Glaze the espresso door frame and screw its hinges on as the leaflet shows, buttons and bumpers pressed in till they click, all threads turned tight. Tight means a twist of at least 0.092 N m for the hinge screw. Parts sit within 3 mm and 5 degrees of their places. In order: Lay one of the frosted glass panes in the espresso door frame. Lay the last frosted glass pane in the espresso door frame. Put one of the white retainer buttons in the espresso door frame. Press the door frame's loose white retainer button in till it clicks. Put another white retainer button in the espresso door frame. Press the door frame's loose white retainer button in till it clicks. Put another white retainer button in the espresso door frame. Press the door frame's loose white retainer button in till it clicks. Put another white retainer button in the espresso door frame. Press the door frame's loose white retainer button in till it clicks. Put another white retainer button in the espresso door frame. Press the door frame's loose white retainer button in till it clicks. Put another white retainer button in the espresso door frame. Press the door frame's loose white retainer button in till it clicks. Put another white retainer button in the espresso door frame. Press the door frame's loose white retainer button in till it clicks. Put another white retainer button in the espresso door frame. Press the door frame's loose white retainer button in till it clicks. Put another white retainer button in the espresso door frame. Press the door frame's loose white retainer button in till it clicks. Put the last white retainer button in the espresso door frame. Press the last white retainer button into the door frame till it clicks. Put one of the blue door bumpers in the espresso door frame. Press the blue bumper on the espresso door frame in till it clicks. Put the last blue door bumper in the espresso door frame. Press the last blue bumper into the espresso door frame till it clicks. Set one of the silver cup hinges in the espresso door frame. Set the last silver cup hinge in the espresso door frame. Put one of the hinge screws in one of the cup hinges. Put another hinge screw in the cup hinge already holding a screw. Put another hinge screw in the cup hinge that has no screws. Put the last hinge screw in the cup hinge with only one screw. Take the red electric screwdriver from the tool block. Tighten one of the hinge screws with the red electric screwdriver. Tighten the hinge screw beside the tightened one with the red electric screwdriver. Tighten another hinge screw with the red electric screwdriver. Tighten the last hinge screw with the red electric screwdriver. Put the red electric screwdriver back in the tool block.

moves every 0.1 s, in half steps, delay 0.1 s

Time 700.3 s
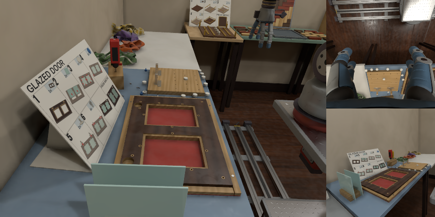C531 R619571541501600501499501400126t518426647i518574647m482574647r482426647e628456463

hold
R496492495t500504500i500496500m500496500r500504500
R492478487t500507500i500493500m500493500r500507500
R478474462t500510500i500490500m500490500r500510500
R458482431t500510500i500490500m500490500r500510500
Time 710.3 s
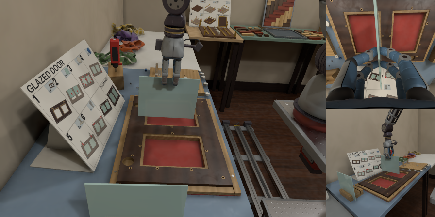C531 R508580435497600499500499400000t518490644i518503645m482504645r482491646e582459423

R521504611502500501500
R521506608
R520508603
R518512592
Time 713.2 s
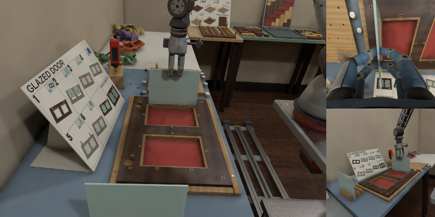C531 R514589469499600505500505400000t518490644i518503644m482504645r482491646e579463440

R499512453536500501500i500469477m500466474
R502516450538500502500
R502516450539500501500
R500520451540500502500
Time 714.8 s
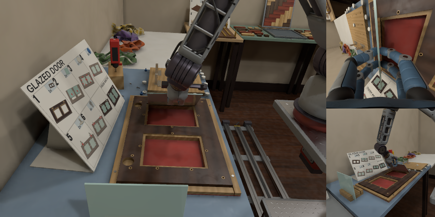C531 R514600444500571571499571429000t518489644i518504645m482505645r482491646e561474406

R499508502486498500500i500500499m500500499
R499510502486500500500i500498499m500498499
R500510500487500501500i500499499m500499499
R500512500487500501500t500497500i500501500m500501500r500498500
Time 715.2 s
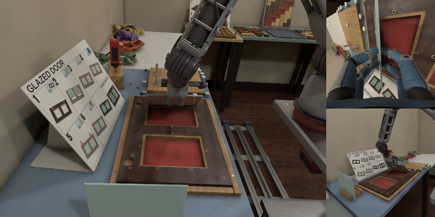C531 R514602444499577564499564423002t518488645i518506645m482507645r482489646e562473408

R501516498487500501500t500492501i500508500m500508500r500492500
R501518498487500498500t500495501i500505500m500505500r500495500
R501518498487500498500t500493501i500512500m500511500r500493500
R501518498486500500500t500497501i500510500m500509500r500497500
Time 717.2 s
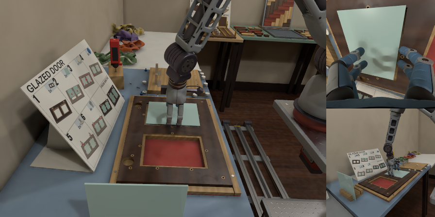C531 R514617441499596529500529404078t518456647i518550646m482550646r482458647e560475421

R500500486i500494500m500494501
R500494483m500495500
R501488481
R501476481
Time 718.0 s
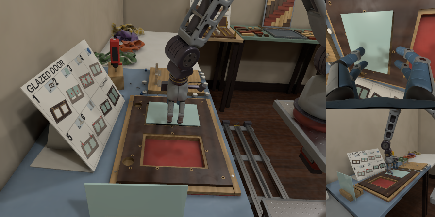C531 R514610435499596529499529404071t518457647i518544647m482543646r482458647e564471417

R500500500
hold
R499502504497500500500t500496500i500503500m500504500r500496500
R498506516492500501500t500493500i500507500m500507500r500492500
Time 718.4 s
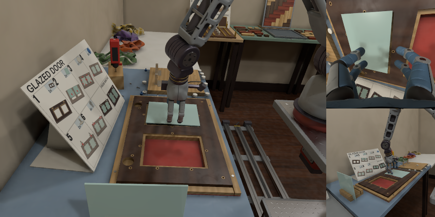C531 R514610435499596529500529404071t518457647i518544647m482543646r482458647e565470417

R500512532483502500500t500492500i500508500m500509500r500491500
R500518549474504499500
R498522558468504500500
R497522556469502502500m500501500
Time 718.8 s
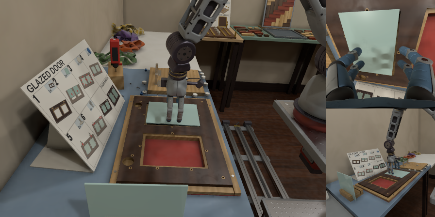C531 R514613442500599516498516401086t518449647i518551647m482551647r482449647e564471424

R496520544476502503500
R499520529484502501500
R498520516493500500500
R499520509
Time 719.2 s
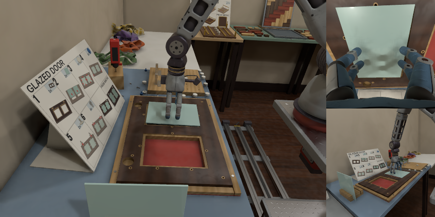C531 R513617450499600501496501400087t518448647i518551647m482552647r482448647e563474435

R500518503
hold
hold
R500500500
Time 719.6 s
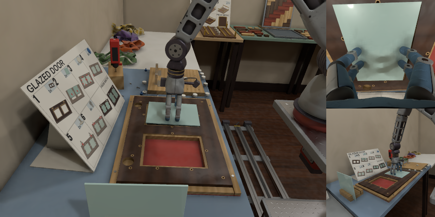C531 R513620451499600501497500400087t518448647i518552647m482552647r482448647e561477437

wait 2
R500502500
R500506500
hold
R500506500
R498506499
Ri500501500
R497506498500498500500
R497506498
R495504497500498500500
R496504495498498499500
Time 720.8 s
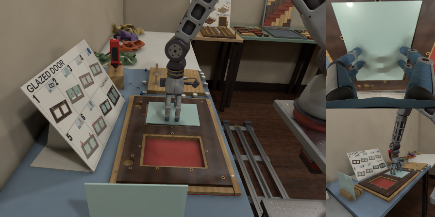C531 R513620451499600501498501400088t518448647i518552646m482552647r482447646e560477437

Rr500501500
R497506498500498500500
R497506498r500502500
R497506498500498500500
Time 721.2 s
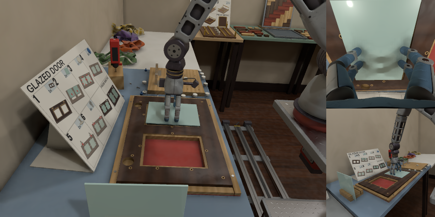C531 R512620450499600500499500400088t518448647i518552646m482552647r482446646e560477437

Ri500500501r500503501
R498504496
R498506496r500503501
Rr500504500
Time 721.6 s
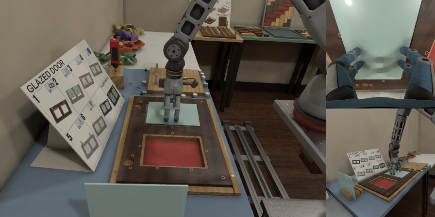C531 R512620450499600501500501400088t518448647i518552647m482552647r482446646e560477436

hold
hold
R500506500r500504501
Rr500503501
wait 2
R507490500i500500499
R520478502
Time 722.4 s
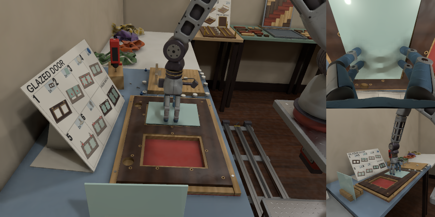C531 R511620449499600501500501400088t519448647i518552647m482552647r482449647e560477436

R553478508r500499500
R582490512
R600496515
R602498516498500499500r500498500
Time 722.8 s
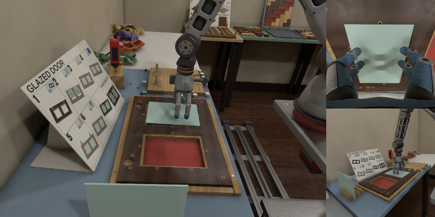C531 R524617451499600501500501400088t518448647i518552646m482552647r482449647e566472437

R597502515
R587506513
R565510509
R540512506
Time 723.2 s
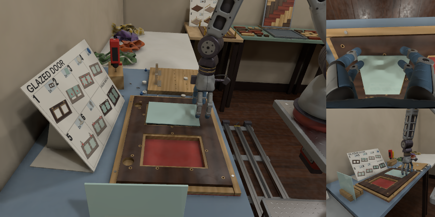C531 R543618454499600500500500400088t519448647i518552646m482552647r482448647e574467441

R518510503
hold
hold
hold
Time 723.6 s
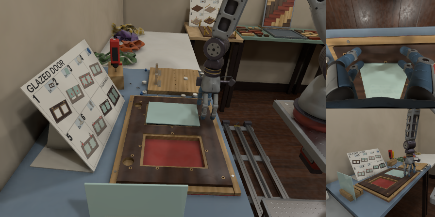C531 R546619454499600500500500400088t518448647i518552646m482552647r482448647e574467442

R498506499
R497514500
R494512501
R494506501502500501500
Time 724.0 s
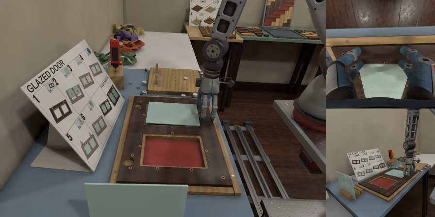C531 R546621454499600500500500400088t519448647i518552646m482552647r482448647e573468443

R493502500
R493500500
R491500499
R493500500
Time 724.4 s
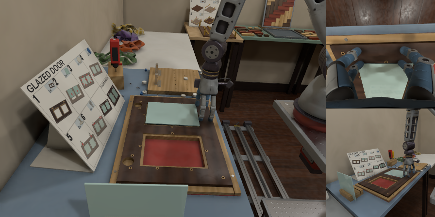C531 R545621454499600501500501400088t519448647i518552646m482552647r482448647e572469443

hold
hold
hold
R497500500r500501499
R496500499
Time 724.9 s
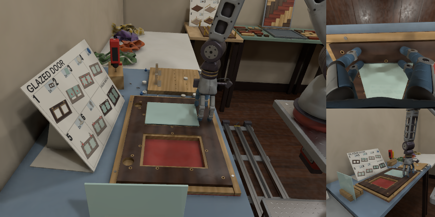C531 R544621454499600501500501400088t518448647i518552646m482552647r482448647e572469442

hold
hold
hold
R496486502
R485474504r500500501
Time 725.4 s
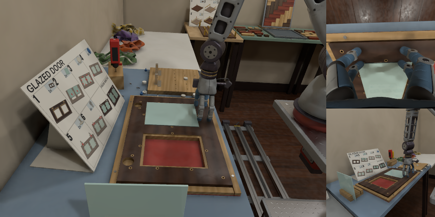C531 R543621454499600501500501400088t519448647i518552646m482552647r482448646e572469442

R453476511497498500500
R417490517494498498500
R396498522493500500500
R396498522493500500500
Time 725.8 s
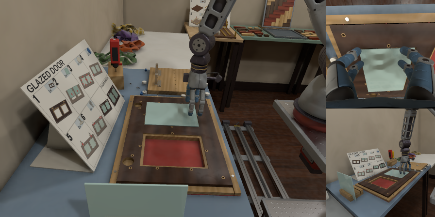C531 R532617457499600498501498400088t518448647i518552646m482552647r482448647e572469442

R411500518
R429506513496500499500
R454516506497500500500
R473524500
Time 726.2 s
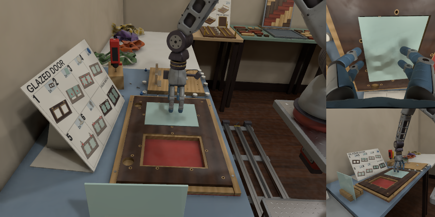C531 R515618460500600494500494400088t518448647i518552646m482552647r482448647e564476444

R487516493
R497508490
R500500490
R501500491
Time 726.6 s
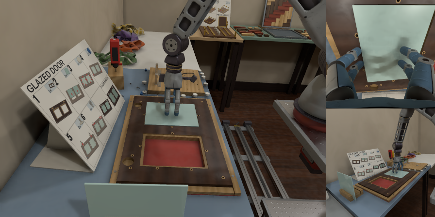C531 R512620459499600494501494400088t518448647i518552646m482552647r482447647e561479444

Rr500501500
hold
hold
R500502497
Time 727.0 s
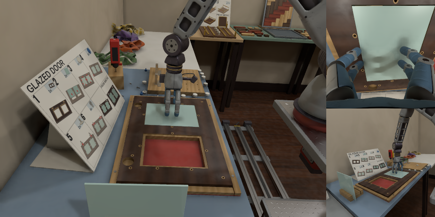C531 R512620458499600494501494400088t518448647i518552646m482552647r482448647e561479444

hold
R500502497
R500502497
hold
